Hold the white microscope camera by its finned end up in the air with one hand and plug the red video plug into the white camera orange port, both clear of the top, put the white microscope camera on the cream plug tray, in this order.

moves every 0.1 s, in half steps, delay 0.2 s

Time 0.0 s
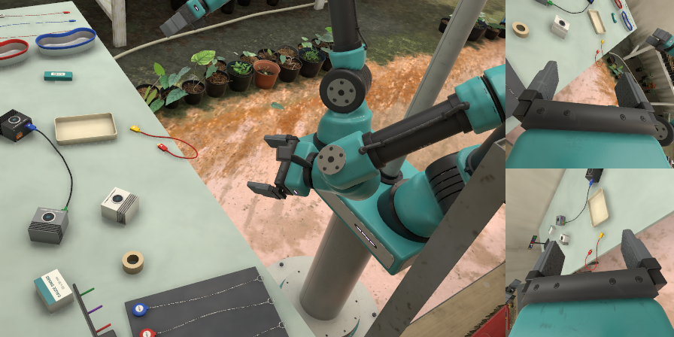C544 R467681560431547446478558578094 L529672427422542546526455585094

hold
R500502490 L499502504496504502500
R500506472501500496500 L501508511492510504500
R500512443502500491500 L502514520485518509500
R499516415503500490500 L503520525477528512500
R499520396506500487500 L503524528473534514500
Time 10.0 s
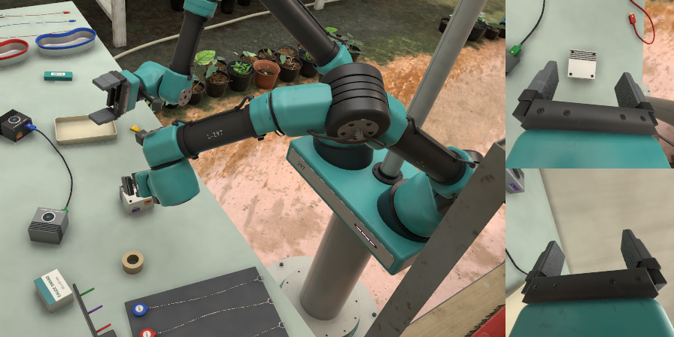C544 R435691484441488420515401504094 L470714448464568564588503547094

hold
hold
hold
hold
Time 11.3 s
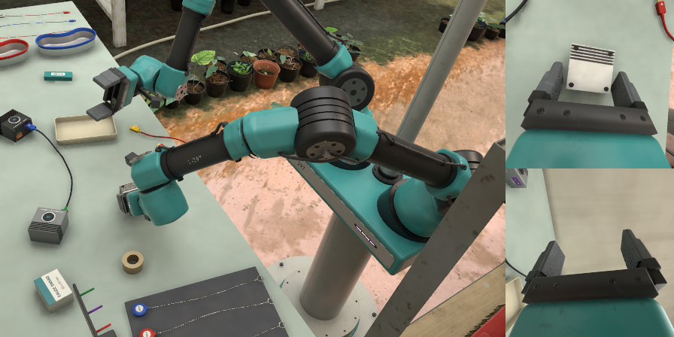C544 R434691486448489415523403499094 L464735451462567564586501551080

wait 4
L500500500500500500460
L500500500500500500460
L500500500500500500460
hold
hold
hold
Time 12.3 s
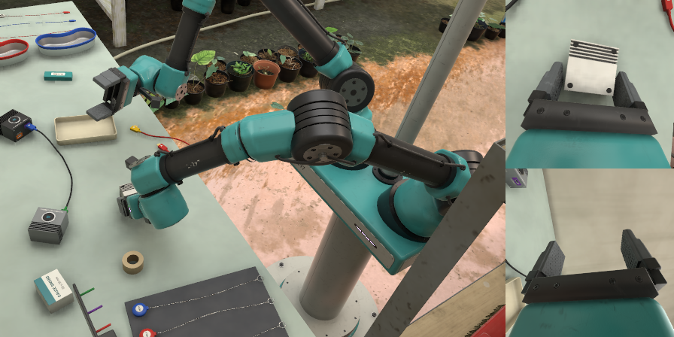C544 R434691486448489415523403499094 L464737452461567563586500552080

L500500500500500500460
L500500500500500500460
L500500500500500500490
L500500500500500500490
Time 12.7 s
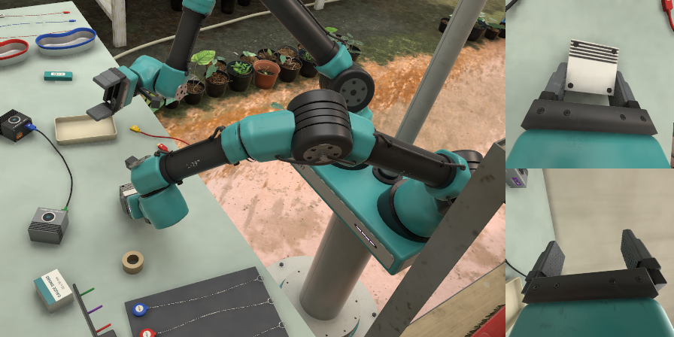C544 R434691486448489415523403499094 L464737452462567563586500552065

L500500500500500500490
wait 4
R502502501501496506500 L499482502
R502504501503490513500 L499458502502500501500
R505506504505482522500 L497426507509500502500
R507508503509476530500 L493404512520502501500
R509510505510472536500 L486400520533502501500
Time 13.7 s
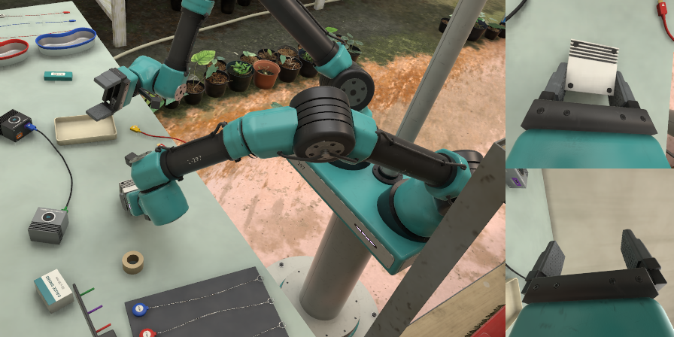C544 R434691486451488414525403499094 L464734452462567563586500551065

R509510505510470539500 L481404526546502504500
R509510505510470536500 L476416532552502503500
R509510505510468536500 L471422536556502504500
R508512506510468536500 L465434541555502505500
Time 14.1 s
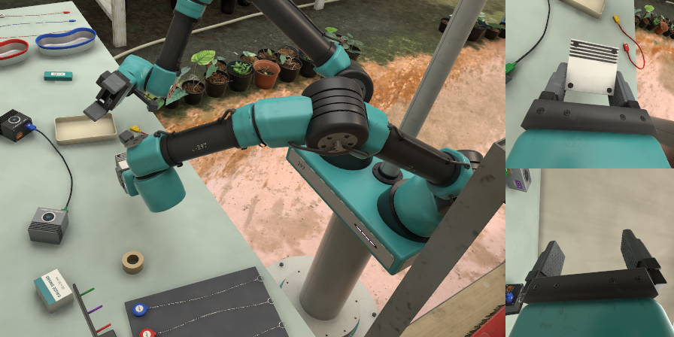C544 R436693487474484405551414500094 L462712456461551577586490550065

R508512506508470538500 L458444546553500504500
R508510506510470539500 L451458551549500503500
R508512506511468537500 L448474548543500504500
R508512506510468536500 L457490537532500502500
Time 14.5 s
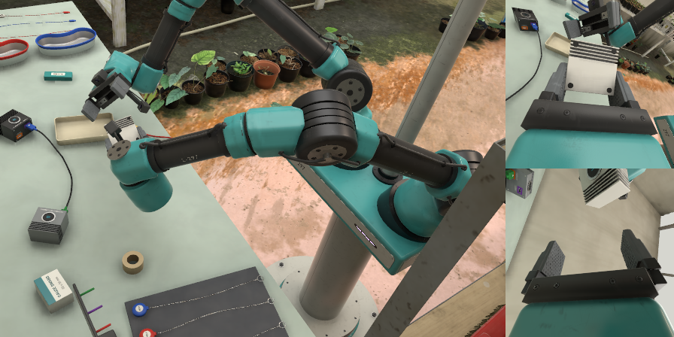C544 R437695488501487401572431509094 L454697465461516591587474542065

R507514508510470536500 L470498527522500502500
R507512508508474535500 L484500513
R505512507507478529500
R503508505505482519500
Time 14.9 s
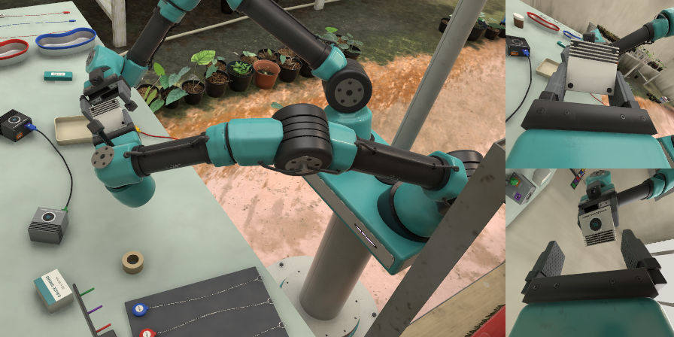C544 R439698489526499404585452524094 L445694473461494592588466535065

R502504504503490513500
L499500502
hold
hold
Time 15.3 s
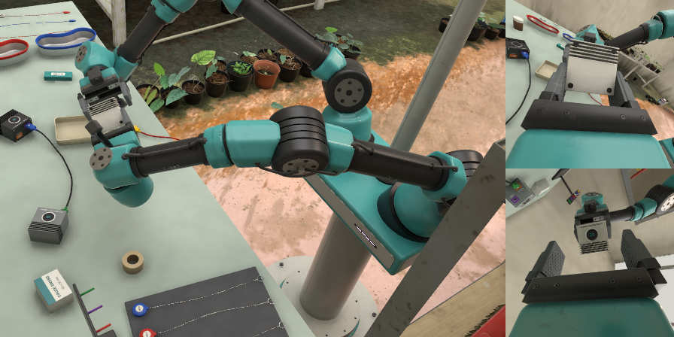C544 R440700491538508408588465533094 L444694474461492592588466534065

hold
R500500500500498500500
hold
hold
hold
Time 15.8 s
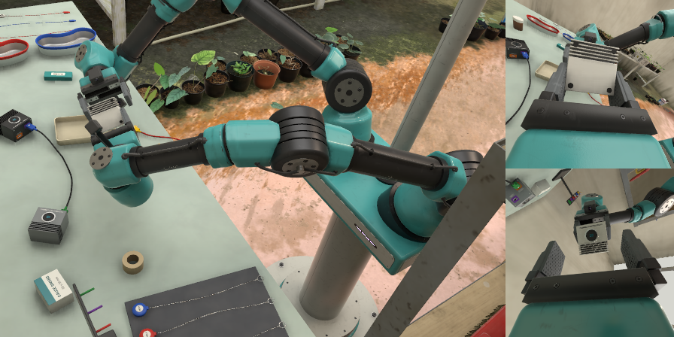C544 R440699491538509408588466533094 L444694474461492592588466534065

R502492488
R504482473
R507472457
R509468448502500501492
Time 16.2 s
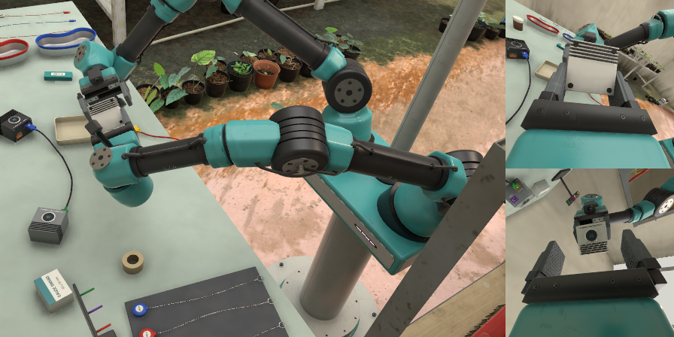C544 R440699490539508408588466534094 L444694474461492592588466534065

R509468448
R505474458500500500486
R504480470
R504486480
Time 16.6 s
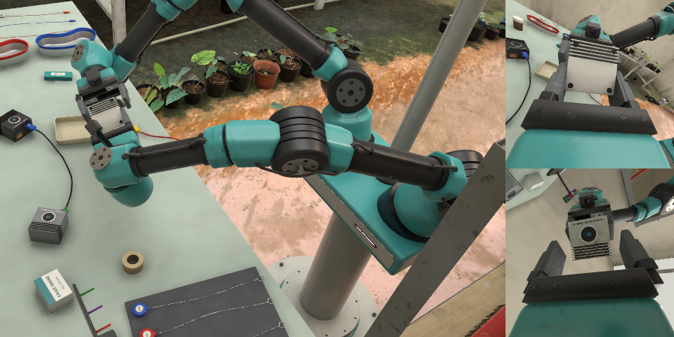C544 R442693480539509408588466534086 L444694474461492592588466534065

R502494491
R500498497
hold
hold
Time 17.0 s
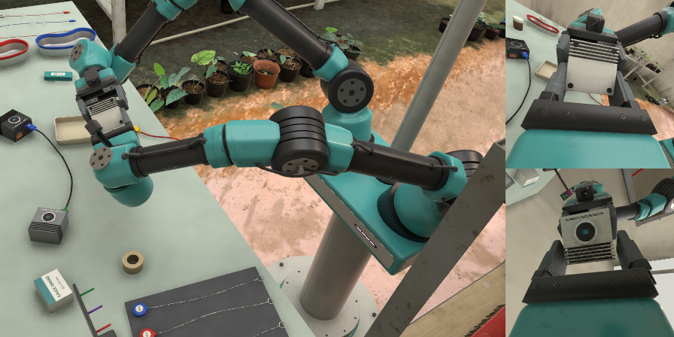C544 R442689475539509408588466534080 L444694474461492592588466534065

hold
R500500500500500500460
R500500500500500500460
R500500500500500500460
R500500500500500500460
R500500500500500500490
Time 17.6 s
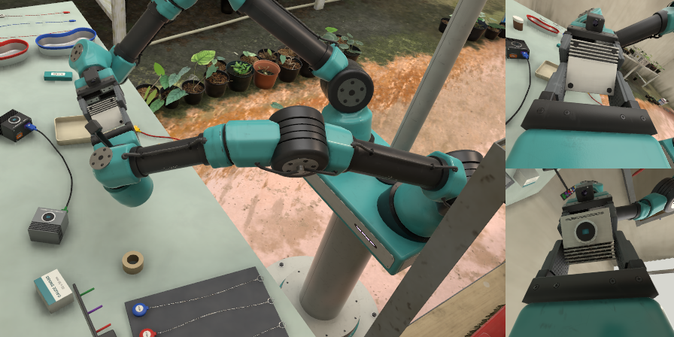C544 R442689475539509408588466534067 L444694474461492592588466534065

R500500500500500500490
R500500500500500500490
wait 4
L500500500500500500517
hold
hold
hold
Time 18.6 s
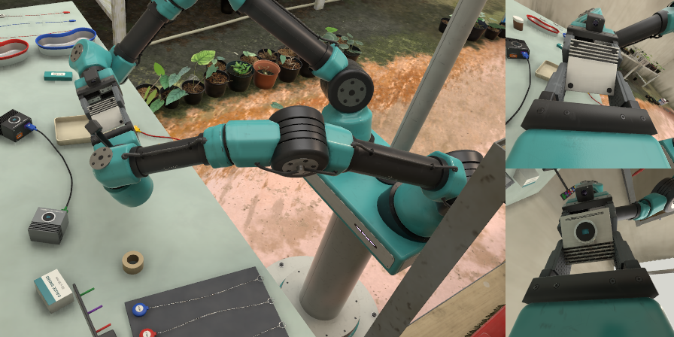C544 R442689475539509408588466534064 L444694474461492592588466534065

hold
hold
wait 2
L509502482
L519504461
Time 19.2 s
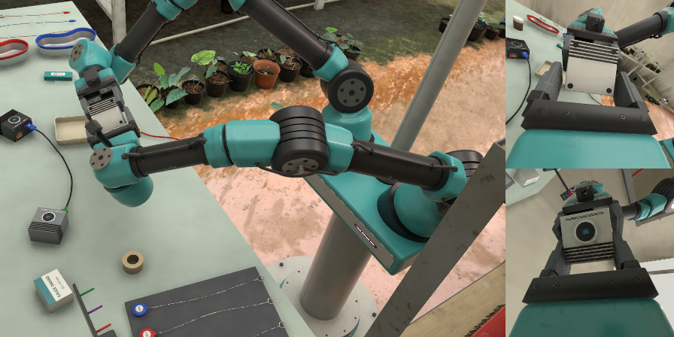C544 R442689475539509408588466534064 L444694474461492592588466534082

L536510436
L554516430500504503500
L562518445493516515500
L560520479486528527500
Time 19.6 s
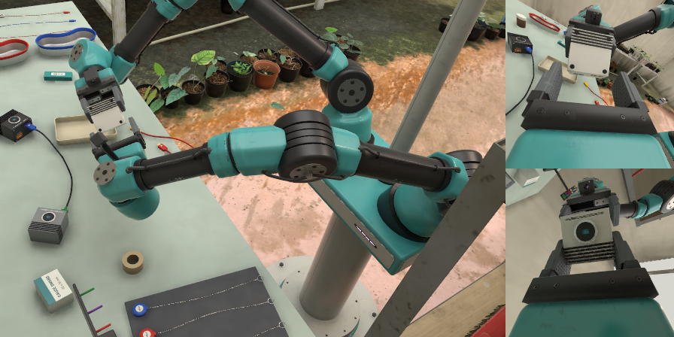C544 R442689475539509408588466534064 L450695464461492592588466534082

R496500502501504493500 L556522504482536532500
R489502504500508484500 L550524515481538533500
R482502506500514474500 L545522521481538536500
R477502507499520466500 L541520523481538536500
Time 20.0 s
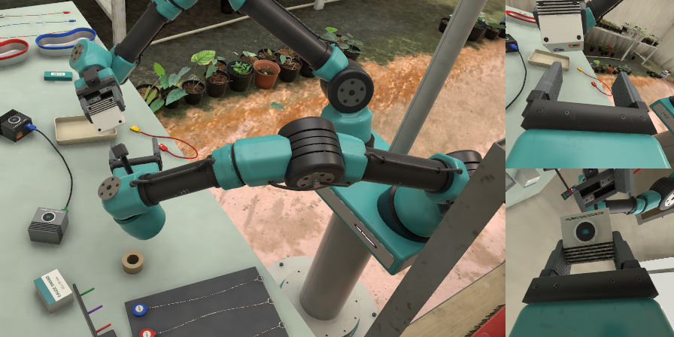C544 R442689475538509408587464533064 L461699459478495598596484521082

R475502506500524462500 L537520524481538536500
R477502507500526459500 L534520525481538533496
R477502507501526457500 L531520525480538535500
R477504507501526457500 L528518525481538536500
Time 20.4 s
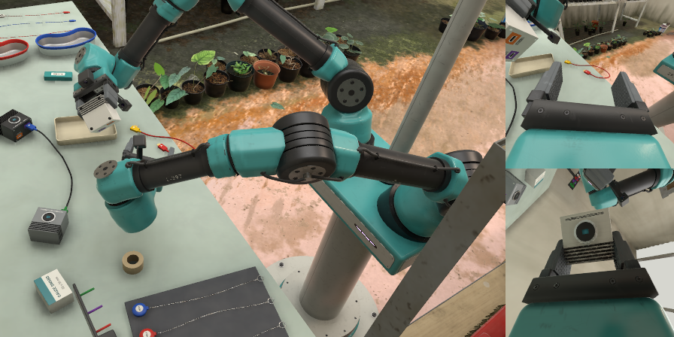C544 R437690476524500403579441519064 L471704464509509599598515490081

R478504505501526457500 L527518524482536535500
R479502506501526457500 L527520524481536533497
R479502506501526457500 L524520524480538535500
R479504506500524459500 L521520522482536535500
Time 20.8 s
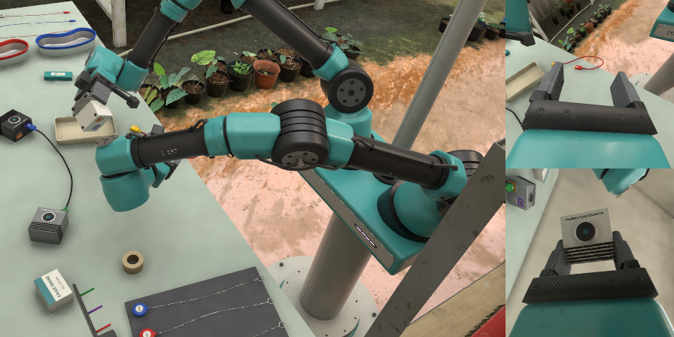C544 R432691478503496400557418505064 L478708469531528591585536461075

R479504506500526459500 L520520523481536536500
R479504506501526457500 L520520523480536535496
R479504506501526457500 L517518524480536535500
R479506506501524457500 L514518524482538535500
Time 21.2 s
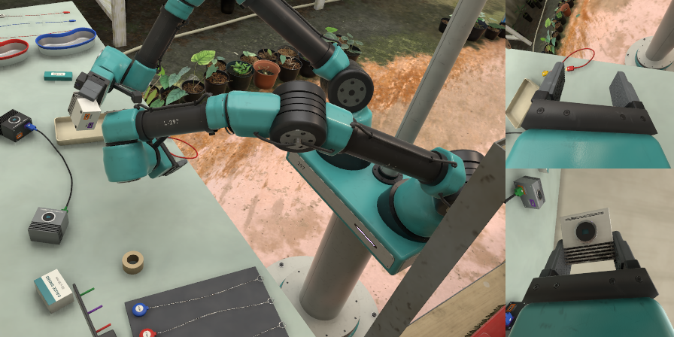C544 R428692479486498401533406497064 L482713474542547578563547438075

R478506508501524457500 L512518523482538535500
R477506510500526459500 L511520524480536535496
R478506508501526457500 L510520526480536535500
R478508508501524460500 L507520526482534535500
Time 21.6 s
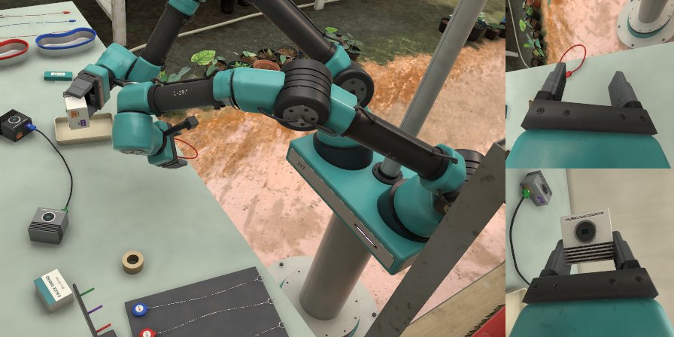C544 R422694481466508406495400493064 L486717479546571554524549416067

R478506508502524463500 L504520527481534536500
R480506509501520467500 L502520530481536536497
R485504506499514476500 L498520532481536536500
R489504504500510484500 L495520535481536536500
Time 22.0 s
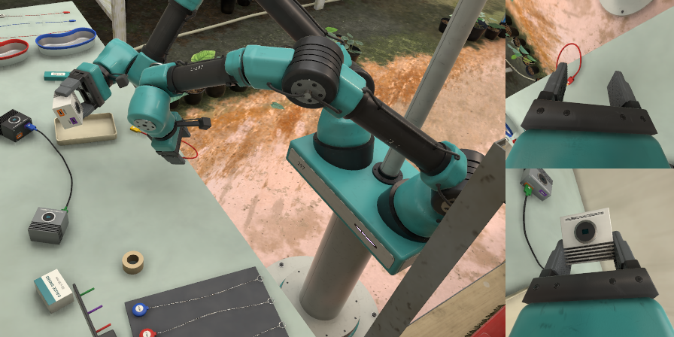C544 R418695483454521414465406496064 L487722485536588532489538408064

L490520535481536533500
R499500502 L486522537481536533496
L478522536482532535500
L475518534486528530500
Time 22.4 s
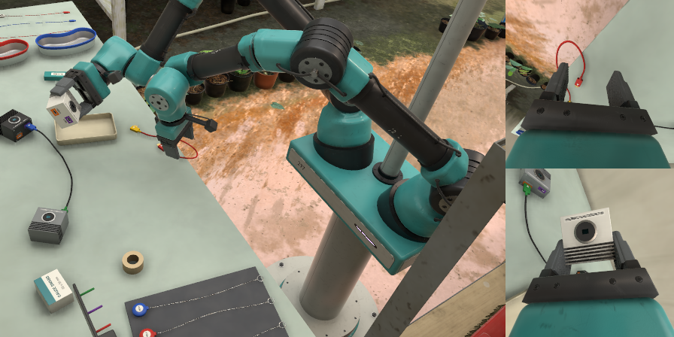C544 R416696484451526417456410498064 L485726492517598511456518412060

L473516530491518518500
L478514521495506509500
L486508512499502504500
hold
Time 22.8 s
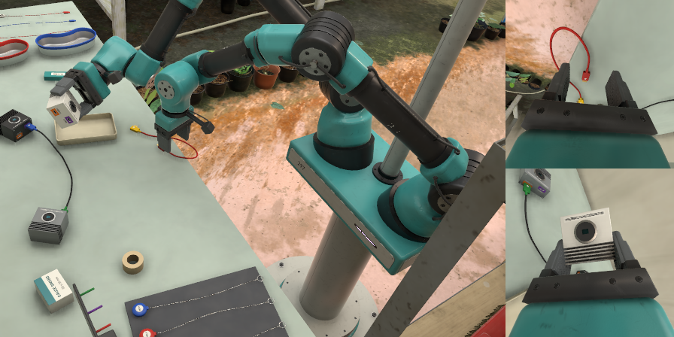C544 R416696484451526417456410498064 L480730499501600501439501421060

hold
hold
hold
L492512507498500499485
L486526514498500499471
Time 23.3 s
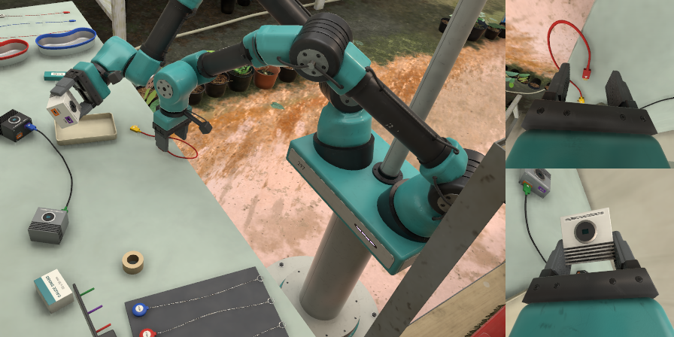C544 R416696484451526417456410498064 L479731500500600501439500421060

L485544516
L488552511500500500483
L493542505
L497526500
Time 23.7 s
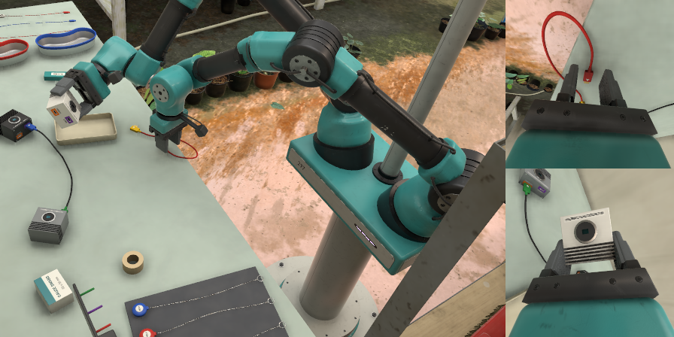C544 R416696484451526417456410498064 L477736502501600500439500421037

L500512500
hold
hold
hold
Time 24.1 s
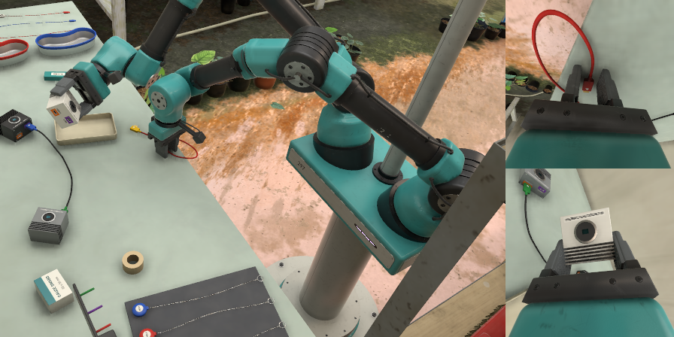C544 R416696484451526417456410498064 L476743503501600500439500421029

hold
L500502500
L500504500500500500471
hold
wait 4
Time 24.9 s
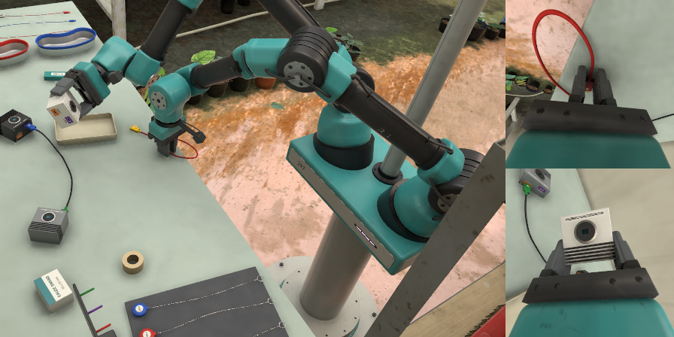C544 R416696484451526417456410498064 L476743503501600500439500421015

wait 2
L497486495
L492464488500502503500
L477436474498508506500
L463422457492516509500
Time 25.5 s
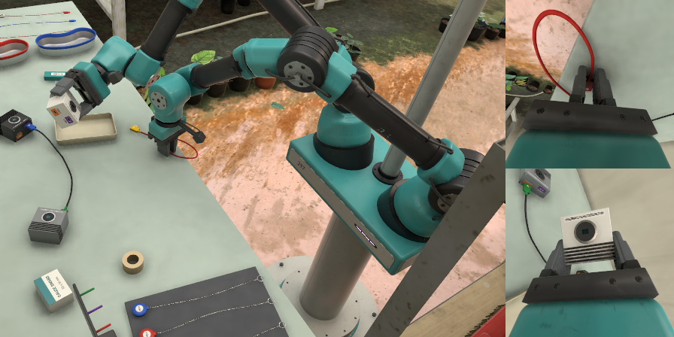C544 R416696484451526417456410498064 L476743503501600500439500421015

L453420444489528517500
L448428440487540523500
L448438443484544526500
L449444446484544526500
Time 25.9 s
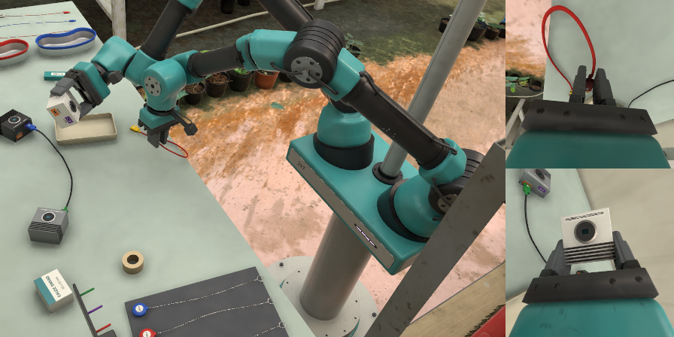C544 R416696484451526417456410498064 L468726494493600496429492430015

L450448447484544526500
L452450448484544526500
L452452451484544526500
R503500500 L449452449486546527500
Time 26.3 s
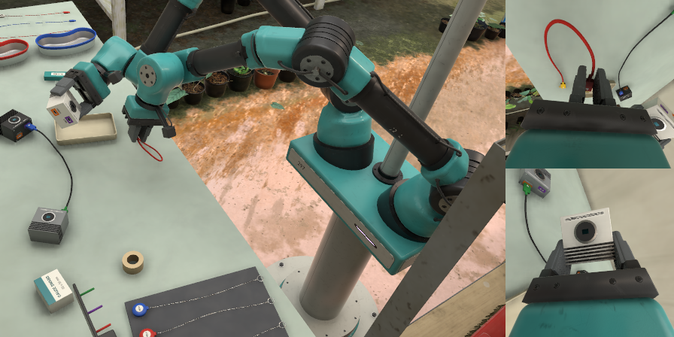C544 R416696484451526417456410498064 L457714482472596491414471459015

R514504498499502494500 L447452447486544527500
R530508498499506489500 L446450446484542526500
R553514494496512479500 L443450446487540523500
R573520492495518471500 L443452449489534520500
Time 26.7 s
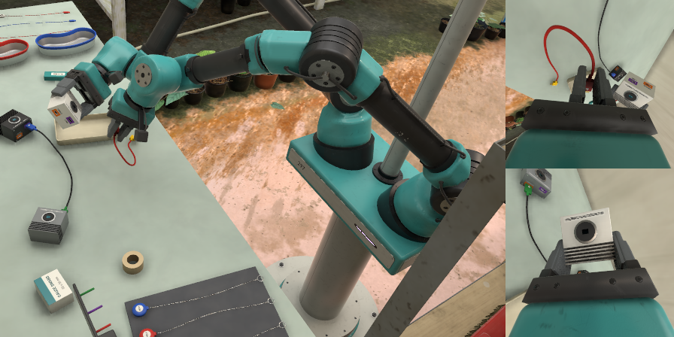C544 R416696484451526417455410499064 L447705472453588493412453489015

R582524491496522463500 L455462464493522515500
R583524492496524461500 L471474482497510507500
R577522493495520465500 L487486494
R567520493495516471500 L496496499
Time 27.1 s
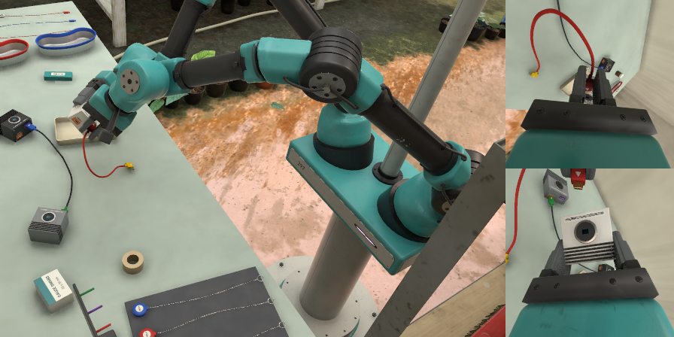C544 R431701483447535423438422508064 L434693461439579501423439518015

R551516495498512480500
R534510496499506489500
R517504498
hold
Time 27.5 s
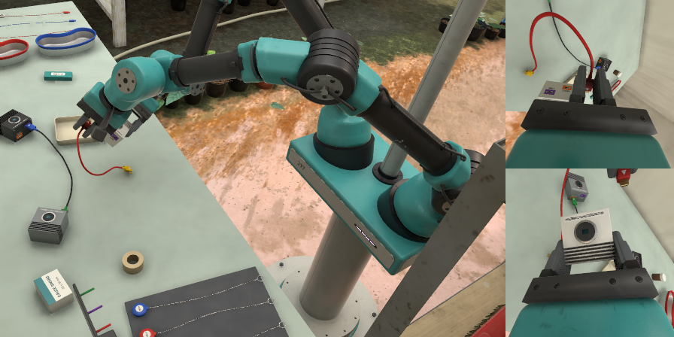C544 R446705482446544429424438519064 L432692460438578501423439519015

R498500499500500500500
hold
hold
hold
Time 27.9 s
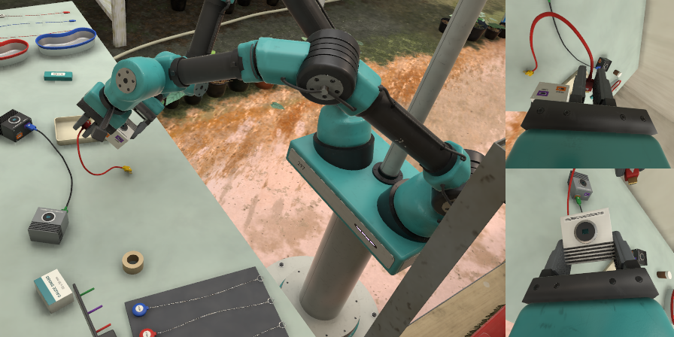C544 R448706482446545429423439520064 L432692460438578501423439519015

L505508497
L511522493500502500500
L519538492
L525550494501502498500
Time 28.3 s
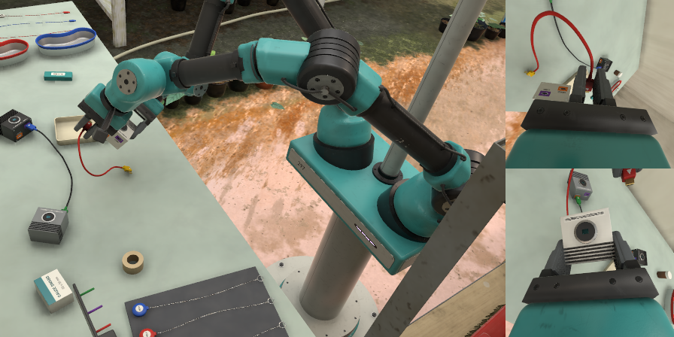C544 R448706481446545429423439520064 L433693460438578501423439519015

L525548504
L522538515501502498500
L515522517
L507508513
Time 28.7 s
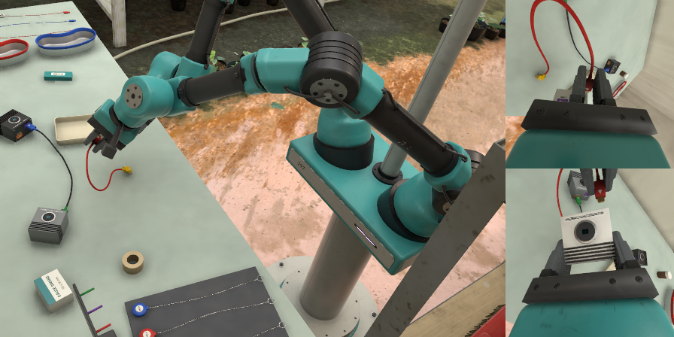C544 R448706481446545429423439520064 L438703459438579503423439520015

L502502510
hold
L500500500
hold
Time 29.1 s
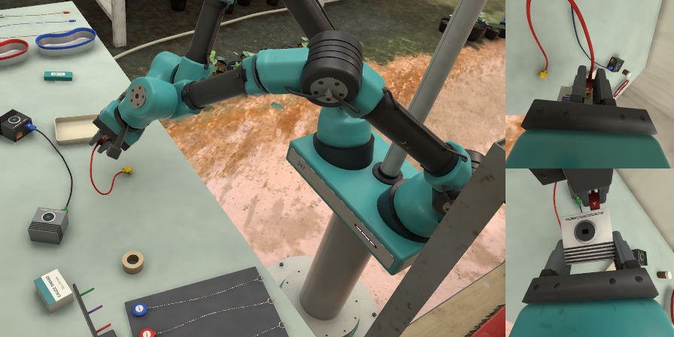C544 R448706481446545429423439520064 L439705462439579503423439520015

hold
hold
hold
L500500503502500501500
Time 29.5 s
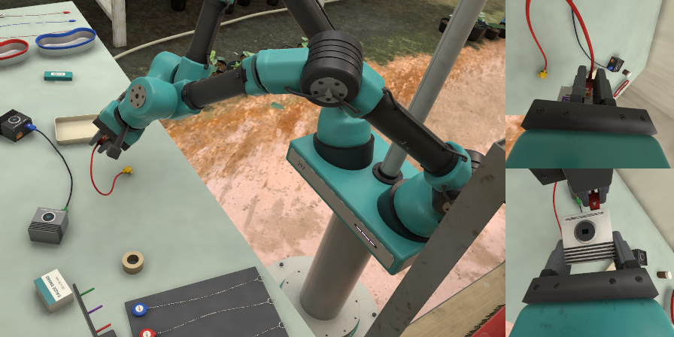C544 R448706481446545429423439520064 L439704462439579503423439520015

L501502508
L501502508
L499502507
L498502506
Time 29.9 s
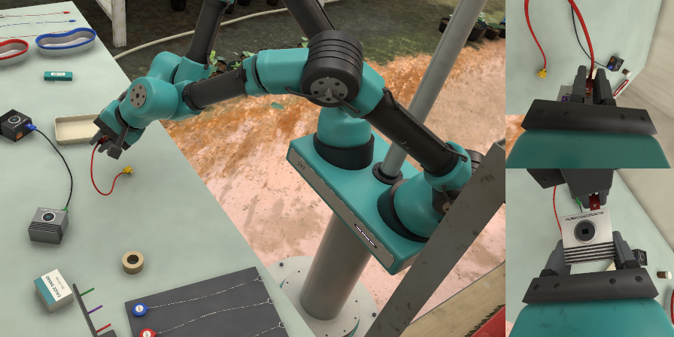C544 R448706481446545429423439520064 L440705463438579504423439520015

L498502506
L499502504
L501502506
L501502508
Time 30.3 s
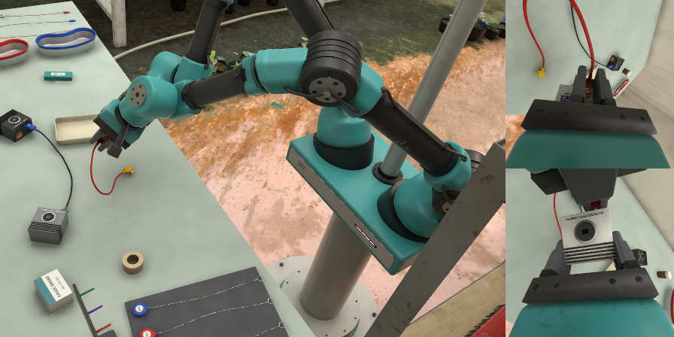C544 R448706482446545429423439520064 L439705464438579504423439520015

L501502511
L503502513503502500500
R501498496 L503502515
L503502518501502498500
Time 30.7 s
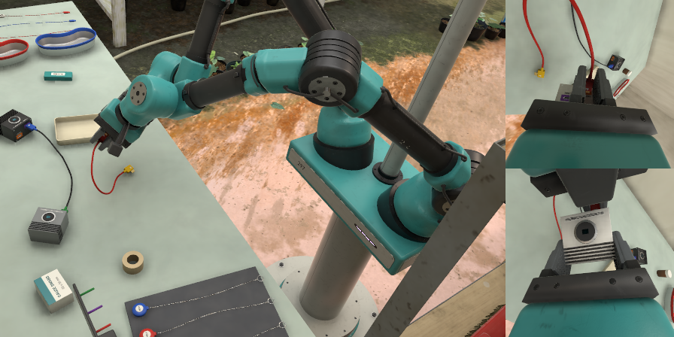C544 R448706482446545430423440521064 L439705465438579503423439520015

L502502520500502497500
L502502517
L502502517503502500500
L501500511503502503500
